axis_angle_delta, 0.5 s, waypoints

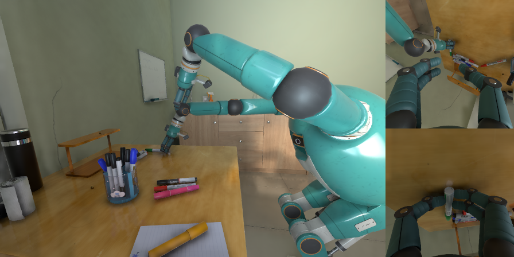R 774 40 6, 42 11 -90, -6 99 10, 10, tips 0 -15 129, 12 14 130, -12 11 131. L 630 207 263, 42 -50 -76, 14 86 -50, 34, tips 0 26 146, 12 -25 146, -12 -25 146. Camera 444 833 303, 22 -95 -21, -98 -21 -5

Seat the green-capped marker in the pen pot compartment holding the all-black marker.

right position: -1.5 1.0 4.2; rotation: 0.11 -0.55 0.83 12.3; gripper: 0.0; thumb: 0.0 0.4 -0.2; index: 0.0 -0.1 0.0; middle: 0.0 -0.5 -0.2
left position: 0.0 0.0 0.0; rotation: 0.61 -0.80 -0.02 0.5; gripper: 3.5; thumb: 0.0 0.1 0.0; index: 0.0 0.0 0.0; middle: 0.0 -0.1 0.0
